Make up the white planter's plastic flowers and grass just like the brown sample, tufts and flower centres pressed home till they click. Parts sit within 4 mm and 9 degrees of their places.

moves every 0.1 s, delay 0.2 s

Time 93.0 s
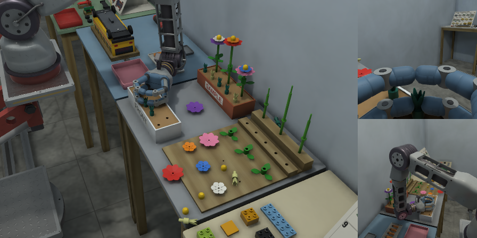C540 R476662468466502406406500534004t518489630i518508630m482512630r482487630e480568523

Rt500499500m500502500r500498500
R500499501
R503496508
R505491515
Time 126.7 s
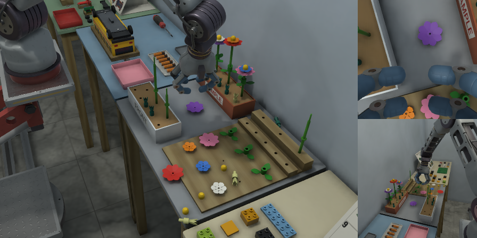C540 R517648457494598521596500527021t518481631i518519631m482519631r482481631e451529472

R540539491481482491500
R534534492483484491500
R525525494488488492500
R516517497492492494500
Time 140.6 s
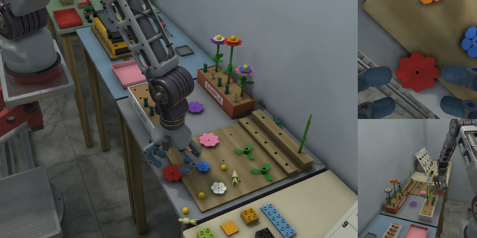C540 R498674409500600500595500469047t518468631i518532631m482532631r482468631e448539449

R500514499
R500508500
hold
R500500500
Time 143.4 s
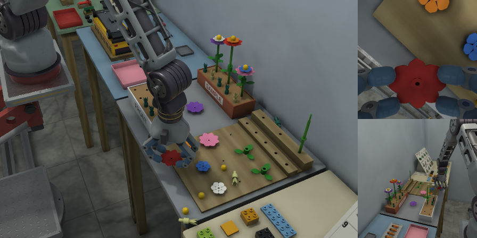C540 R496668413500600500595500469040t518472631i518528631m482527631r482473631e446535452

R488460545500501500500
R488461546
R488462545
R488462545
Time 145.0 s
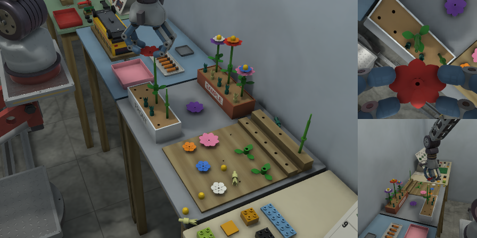C540 R482620466499600499594501466040t518472631i518528631m482527631r482473631e409503492

R505509516
R505509516501500500500
R503509511
R500507503
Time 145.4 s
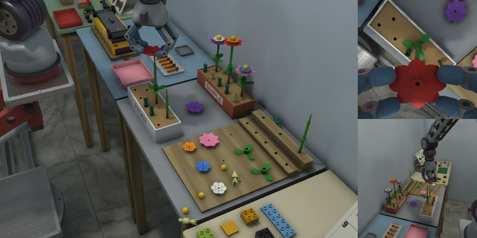C540 R484623472499600499594501466040t518472631i518528631m482527631r482473631e411504492

R500506500
R500506500
R500504500
hold
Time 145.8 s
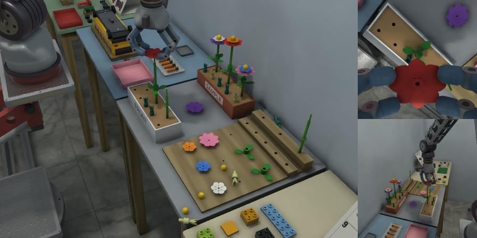C540 R484626473499600500594501466040t518472631i518528631m482527631r482473631e413504492

hold
R500504500
R500508500
R500510500
R500508500
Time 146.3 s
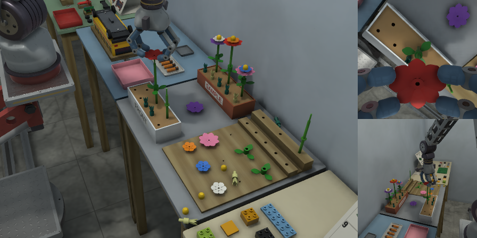C540 R484628473499600500594501466040t518472631i518528631m482527631r482473631e415505492

R500505500
hold
hold
hold
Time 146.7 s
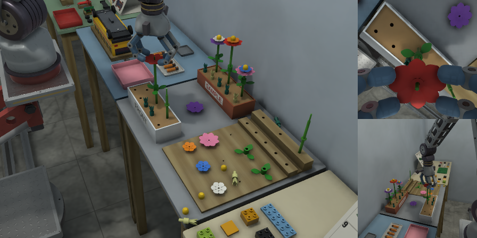C540 R484631473499600500594501466040t518472631i518528631m482527631r482473631e416506492

Rt500502499i500498499m500498499r500502499
Rt500499500i500499500m500499500r500501500
Ri500501500m500501500r500499500
hold
Rt500498500i500502500m500502500r500498500
Rt500498500i500502500m500502500r500498500
Rt500498500i500503500m500503500r500497500
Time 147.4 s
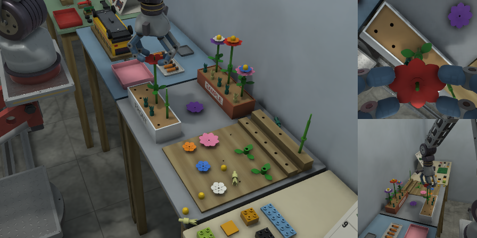C540 R484631473499600500594501466041t518471631i518528631m482527631r482473631e416506492

Ri500502500r500497500
Rm500502500
hold
hold
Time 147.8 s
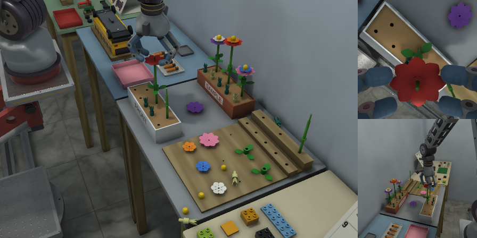C540 R484631473499600500594501466046t518469631i518531631m482530631r482469631e416506492

hold
R500492500
R501483499
R505481493500504500500
R511486484500509500500
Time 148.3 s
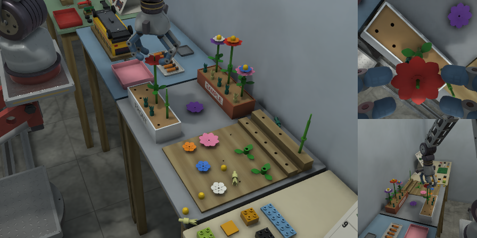C540 R484629473499600500594501466046t518469631i518531631m482531631r482469631e415505492

R518498469500516500500
R525509456500523500500
R527518449500527500500
R525524449499528500500
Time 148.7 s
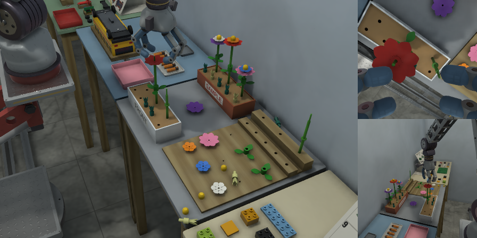C540 R490625464499600500587501450046t518469631i518531631m482531631r482469631e416506490

R522535456499525499500
R520546465499521499500
R519553473499516499500
R518556479499512500500
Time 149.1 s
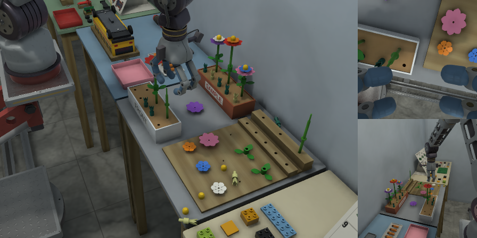C540 R501640442500600501559501419046t518469631i518531631m482531631r482469631e435517474

R515553483499510500500
R513547486499508499500
R510535490499506499500
R506524494500504499500
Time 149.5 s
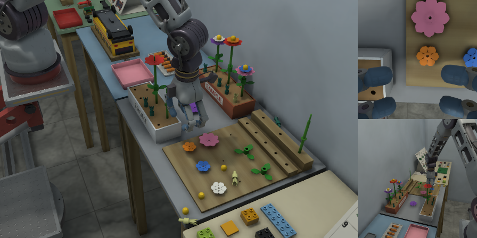C540 R507659435499600501547501412046t518469631i518531631m482531631r482469631e447528467

R503511497
hold
R500500500499500500500
hold
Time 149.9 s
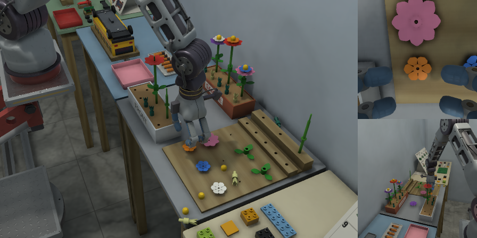C540 R509668433500600501542501409046t518469631i518531631m482531631r482469631e453535462

hold
R500507500t500501500i500498500m500498500r500502500
R500515500t500504500i500495500m500495500r500505500
R500521500
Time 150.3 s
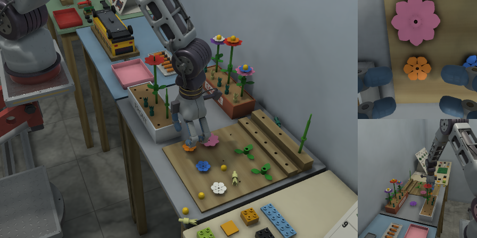C540 R509669433500600500542500409046t518469631i518531631m482531631r482469631e453536462

R500522500t500505500i500495500m500495500r500505500
R500520500t500502499i500498499m500497499r500503499
R499514500t500507497i500489495m500489495r500512495
R500508500t500501500i500498500m500499500r500501500
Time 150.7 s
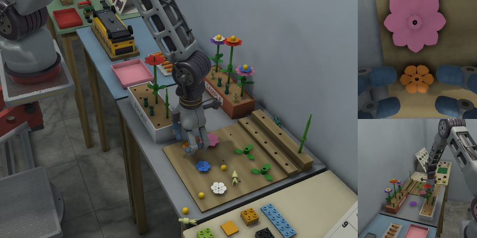C540 R509678433500600500542500409036t518474631i518525630m482525631r482475631e457541460

Rt500501500i500496499m500496499r500504499
Rt500499502i500504503m500504503r500496503
hold
Rt500501500i500500501m500500501r500500501
Rt500504500i500495500m500495500r500505500
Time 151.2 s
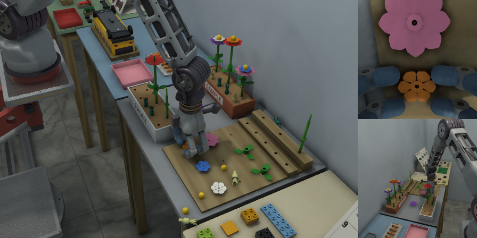C540 R509680433500600500542500409029t518476630i518521629m482521629r482479629e458542460

Rt500507500i500491500m500491500r500509500
Ri500495500m500495500r500505500
Ri500495500m500495500r500505500
Rt500498500i500499500m500499500r500501500
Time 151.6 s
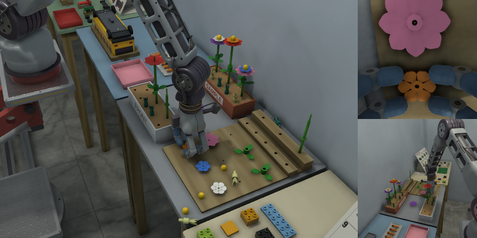C540 R509680433500600500542500409019t518482631i518517631m482516631r482484631e458542460

Rt500499499i500496498m500496498r500504498
Rt500501498i500495497m500495497r500505497
R500499500
R500493500
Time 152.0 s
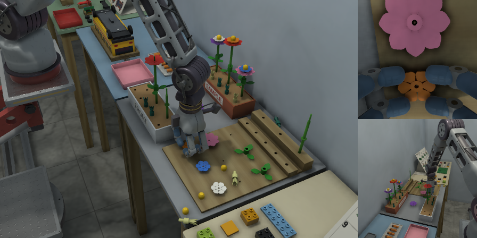C540 R509680433500600500542500409019t518481630i518516630m482515630r482484631e458542460

R500486500
R500483500
R500485500
R500491500
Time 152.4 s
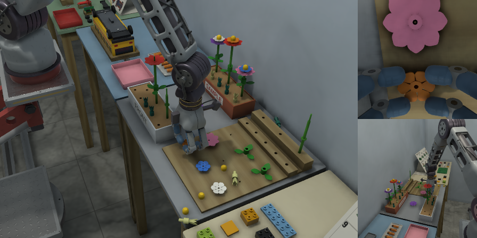C540 R509676433500600500542500409018t518481630i518515630m482515630r482484630e457540461

hold
R500500500
hold
R500499500
R499491503500498500500
R497481506500496500500
